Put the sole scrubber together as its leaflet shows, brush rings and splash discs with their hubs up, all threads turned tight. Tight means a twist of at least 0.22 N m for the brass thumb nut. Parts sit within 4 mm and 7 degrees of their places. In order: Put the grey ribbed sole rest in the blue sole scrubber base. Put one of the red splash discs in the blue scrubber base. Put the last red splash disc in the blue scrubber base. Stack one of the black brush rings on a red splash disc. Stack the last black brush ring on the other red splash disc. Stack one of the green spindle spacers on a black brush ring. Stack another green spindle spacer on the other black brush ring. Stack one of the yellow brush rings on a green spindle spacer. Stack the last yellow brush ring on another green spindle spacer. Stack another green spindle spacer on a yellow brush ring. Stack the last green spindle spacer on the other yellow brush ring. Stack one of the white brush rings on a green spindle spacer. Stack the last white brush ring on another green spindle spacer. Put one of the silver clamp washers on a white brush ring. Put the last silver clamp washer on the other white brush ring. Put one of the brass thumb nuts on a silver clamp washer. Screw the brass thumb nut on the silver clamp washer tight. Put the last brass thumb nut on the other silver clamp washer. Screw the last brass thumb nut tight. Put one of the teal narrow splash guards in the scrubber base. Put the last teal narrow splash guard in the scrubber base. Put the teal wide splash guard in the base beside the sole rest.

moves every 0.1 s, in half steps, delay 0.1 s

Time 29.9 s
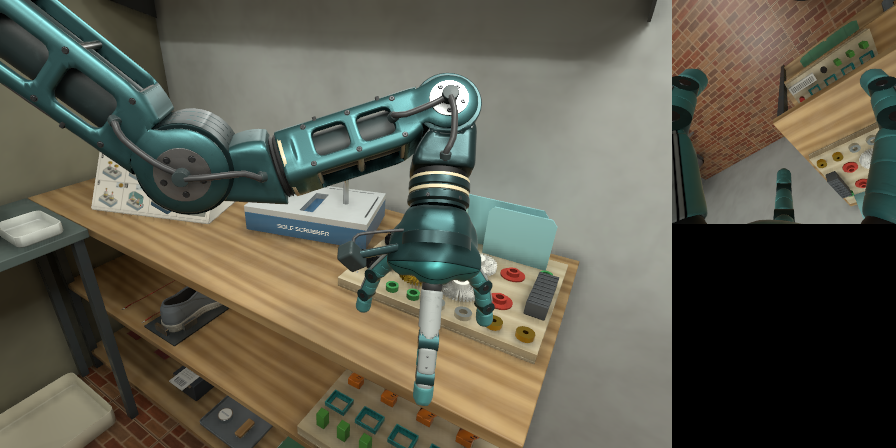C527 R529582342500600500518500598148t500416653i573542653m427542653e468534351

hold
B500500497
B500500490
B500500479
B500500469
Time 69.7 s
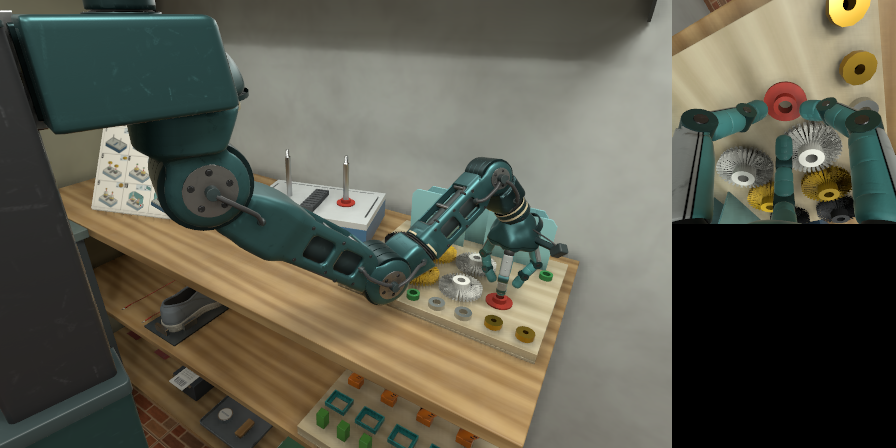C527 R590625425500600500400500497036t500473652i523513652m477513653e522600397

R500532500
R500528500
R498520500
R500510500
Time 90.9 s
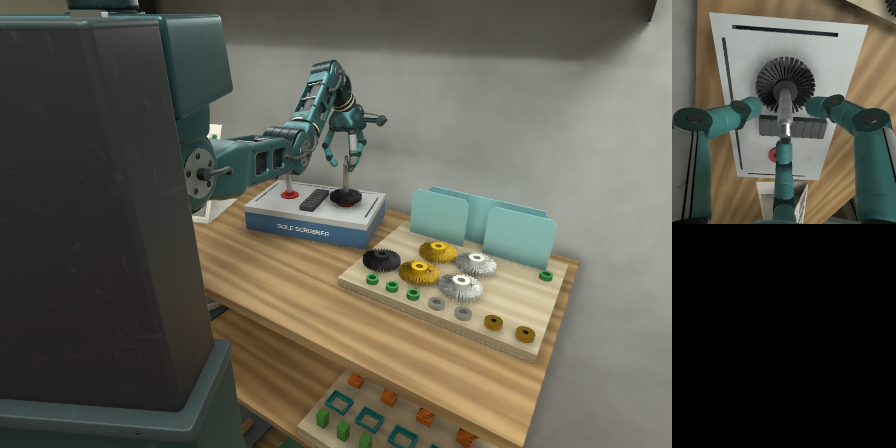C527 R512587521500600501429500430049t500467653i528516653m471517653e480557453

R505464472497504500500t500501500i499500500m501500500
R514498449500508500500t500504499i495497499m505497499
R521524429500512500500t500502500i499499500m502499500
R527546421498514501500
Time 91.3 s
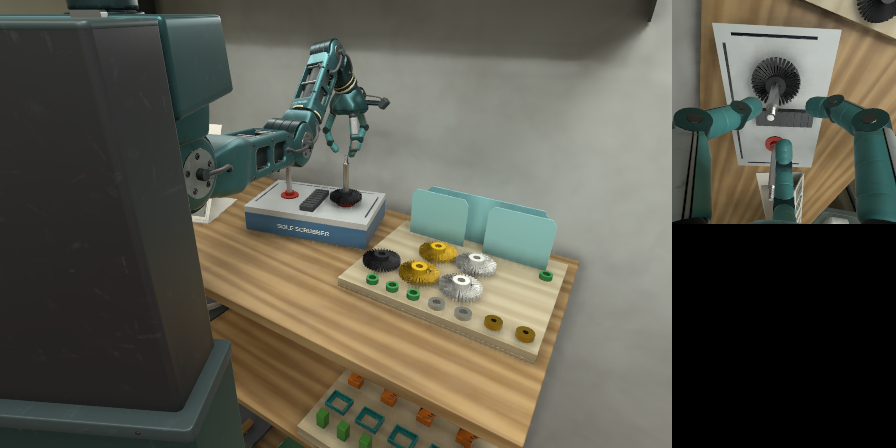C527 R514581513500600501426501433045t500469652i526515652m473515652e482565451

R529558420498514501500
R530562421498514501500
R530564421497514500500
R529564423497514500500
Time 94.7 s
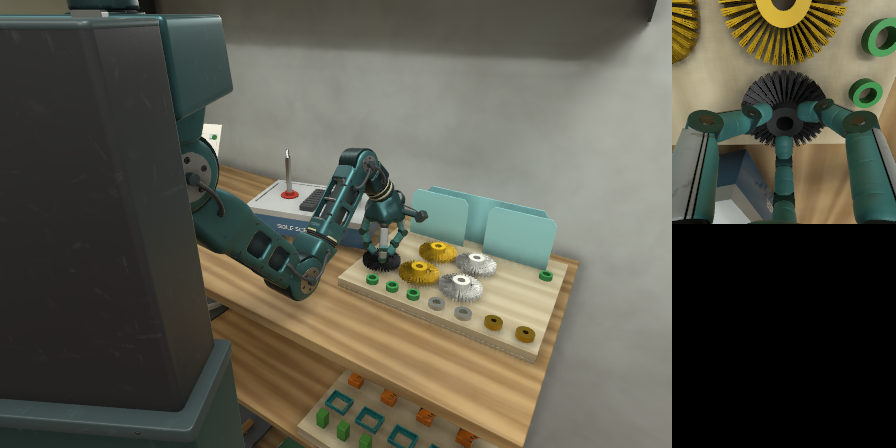C527 R533628464500600500409500458029t500478651i520512652m480512652e484611416

Rm520489490
Rt500514494i481489490
R500496500
R498476501500498500500
R492454507
R478436524500492500500
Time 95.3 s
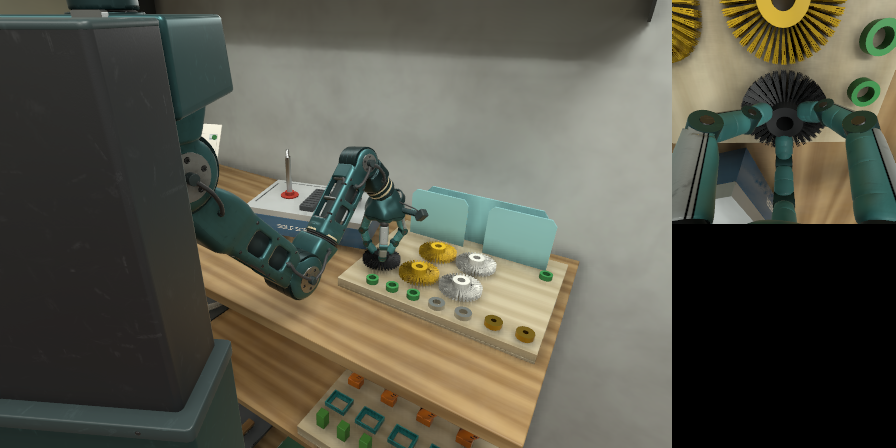C527 R532625464500600500409500457029t500478651i520512652m480512652e485609418

R464426544499486498500
R453430562499482498500
R446442570500480500500
R445448574500480500500
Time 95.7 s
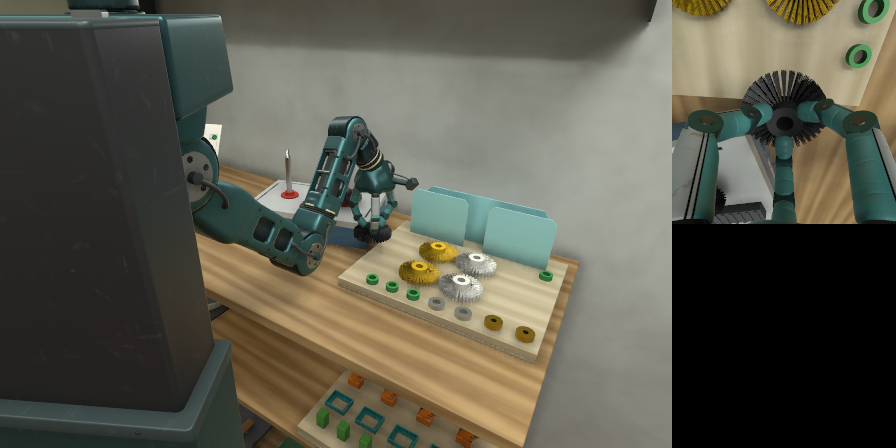C527 R524610475501600499415501448029t500478651i520512652m480512652e484600430

R443452575500480500500
R439454576500480500500
R438456575500480500500
R438452572501480502500
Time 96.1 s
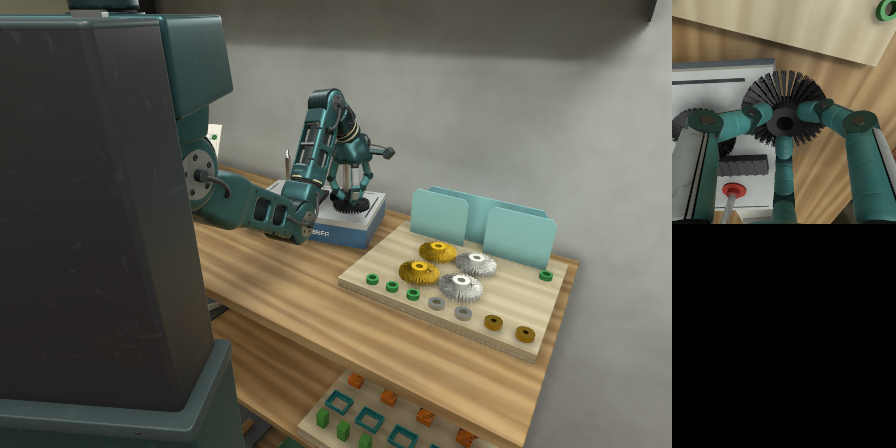C527 R511599492501600499424500435029t500478651i520512652m480512652e478589441

R439450571501480502500
R443446572501480502500
R445444571501480502500
R444444569503480500500
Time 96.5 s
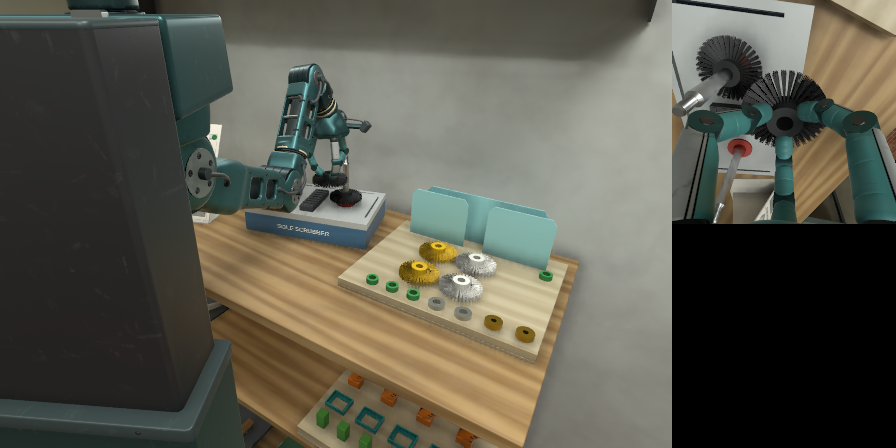C527 R498588508501600499435499424029t500478651i520512652m480512652e472574451

R440444568503482500500
R437446565503482500500
R431452564503482500500
R428470564501480502500
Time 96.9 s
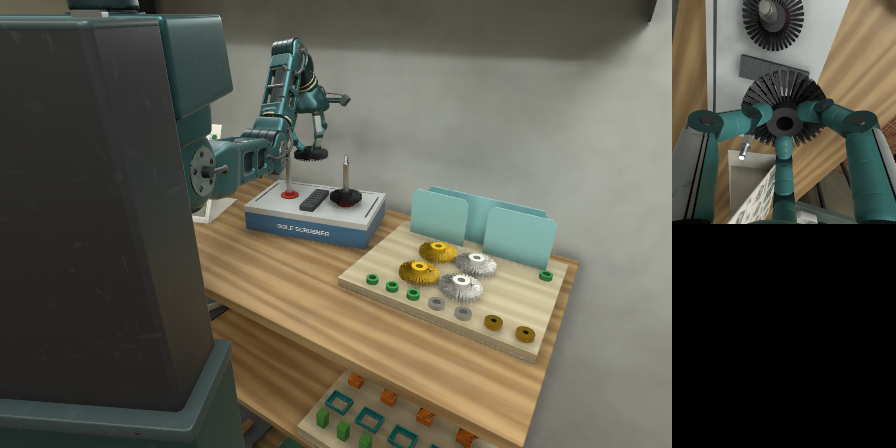C527 R485577523501600499446500416029t500478651i520512652m480512652e464557457

R431488561501480502500
R448506547503484500500
R467518529503488500500
R485514516
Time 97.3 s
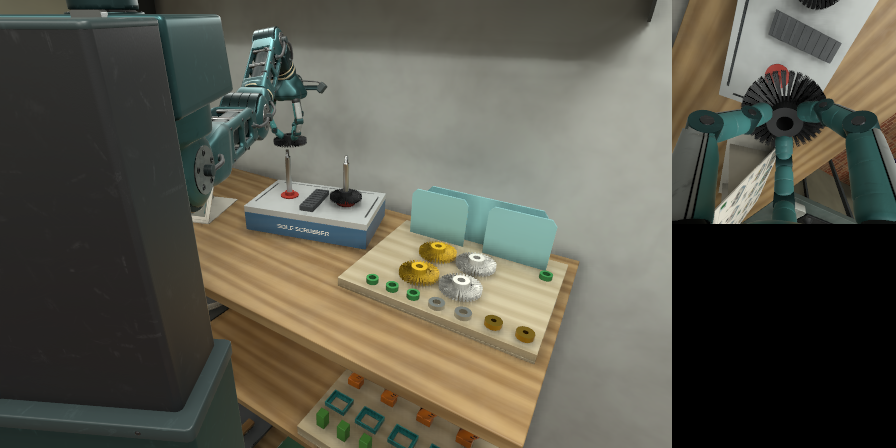C527 R472575534500600499458500409029t500478651i520512652m480512652e458545459

R497504505
R501500502500500500500
R502500499500500500500
R502500499
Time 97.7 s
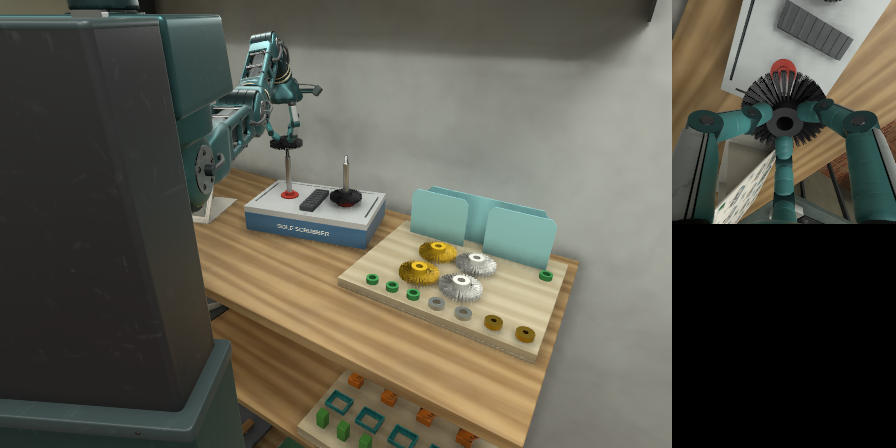C527 R470576536500600499459500409029t500478651i520512652m480512652e458545459

R503514500
R504524505
R503532503t500513494i481490490m519490490
R500534500
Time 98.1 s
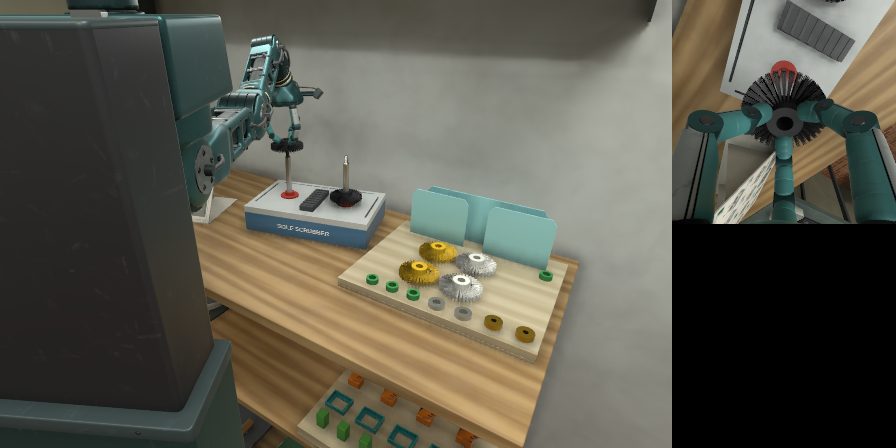C527 R471580536500600500459500409029t500478651i520512652m480512652e458548459

R500538500
R500546500
R502562499
R502574499i480490489m520489489
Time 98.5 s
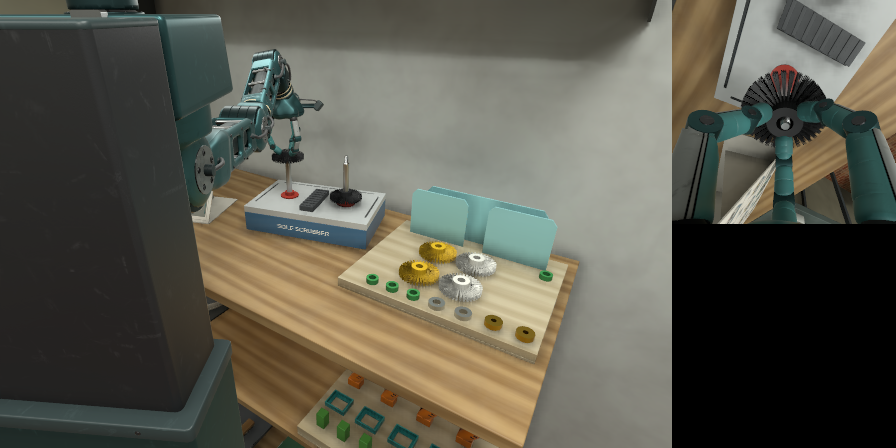C527 R471589536500600500459500409029t500478651i520512652m480512652e458557458

R500576500
R500570500
R500554500
R500536500t500510496i485492493m515492493
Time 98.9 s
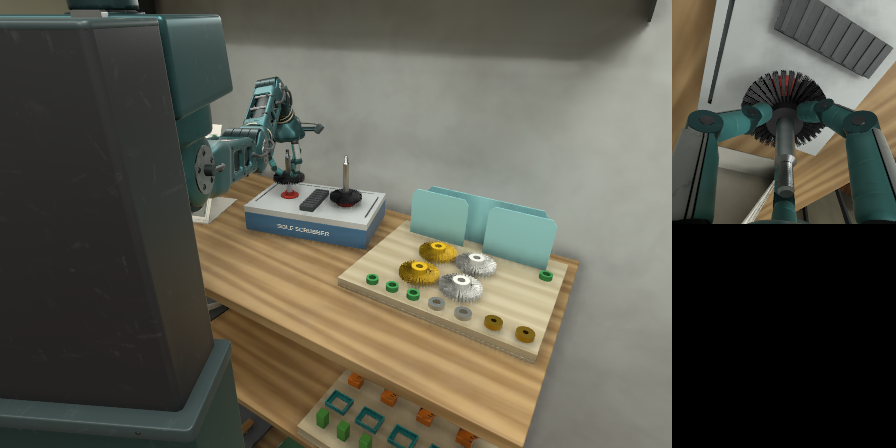C527 R471606536500600500459500409029t500478651i520512652m480512651e458566456

R502516499t500503499i495497498m505497498
R500504500t500499500i501500500m499500500
Rt500499500
Rt500498500i501501500m499501500
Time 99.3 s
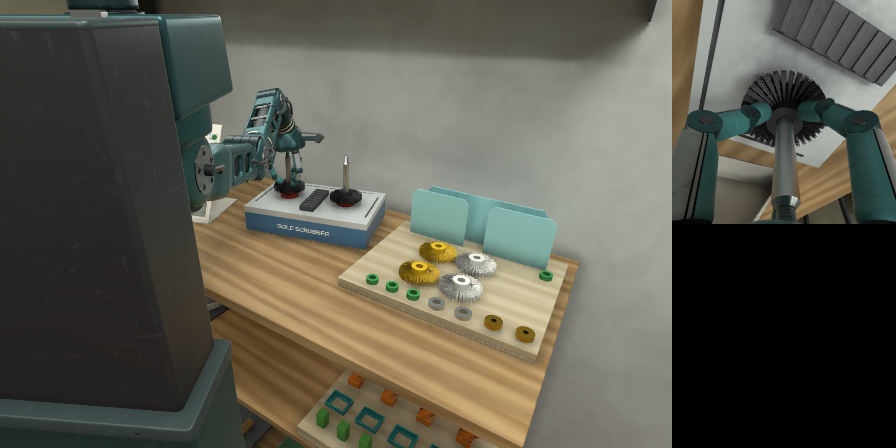C527 R471609536500600500459500409033t500476652i522513652m478513652e458567456

Rt500498500i502501500m498501500
Rt500495500i504502500m496502500
Rt500494500i504503500m496503500
hold
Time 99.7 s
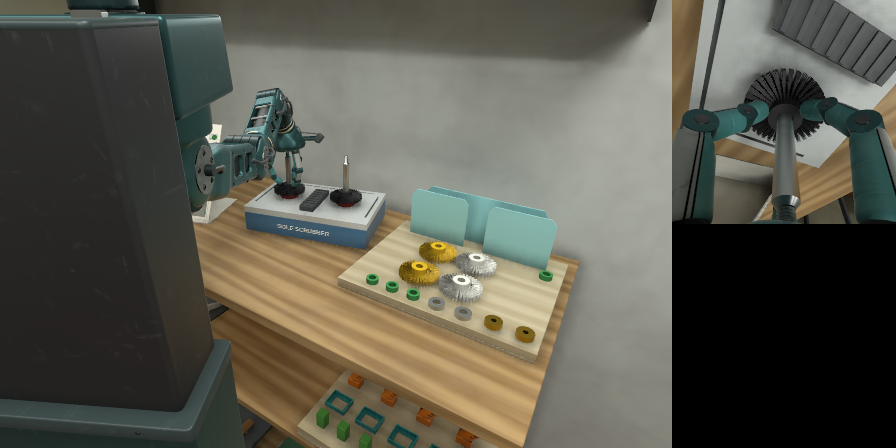C527 R471609536500600500459500409040t500472652i525514652m475515652e458567456

hold
hold
hold
R500476500t500497500i502501500m498501500
R500448500
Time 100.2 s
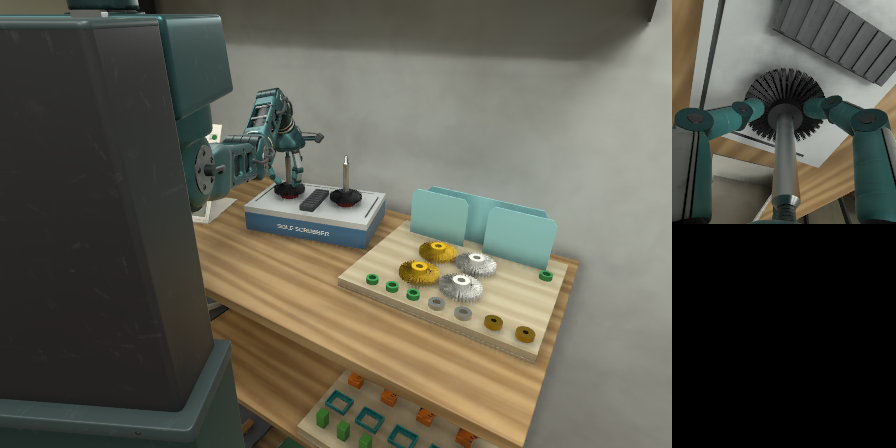C527 R471607536500600500459500409045t500469652i527515652m473516652e458566456

R500420500
R502406499
R500404500
R502414496t500502500i498499500m502499500
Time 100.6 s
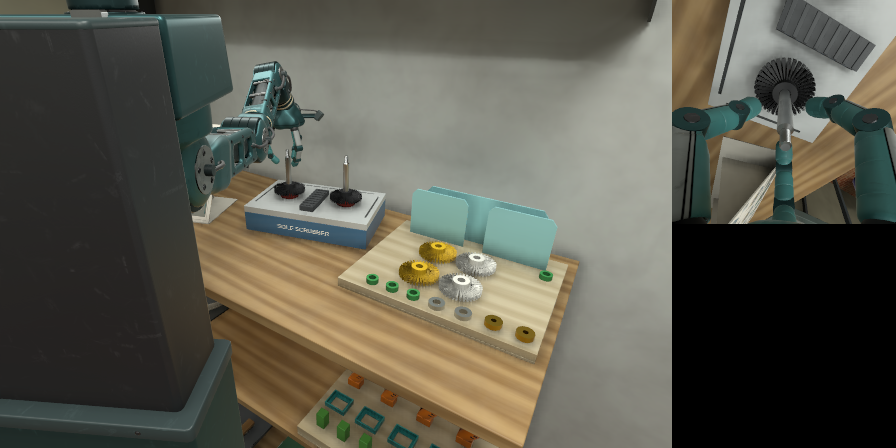C527 R471588536500600500459500409049t500467652i528516652m471517652e458554458

R511440482499502498500t500504500i496498500m504498500
R525468465499504498500
R538500443500510500500t500504500i497498500m504498500
R548522424500514500500t500501500i498499499m502499499
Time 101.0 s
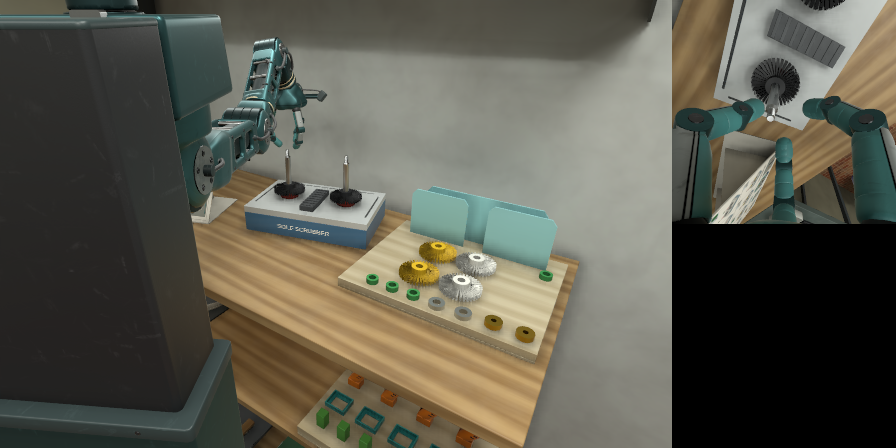C527 R476580528501600501456501410041t500471652i525514652m475515652e461558458

R555540416500518500500t500508498i490494496m510494496
R555548416500520500500t500500501i499500500m501499500
R553550418497522500500t500505499i493496498m507496498
R553550418497522500500t500498501i504503502m496502502
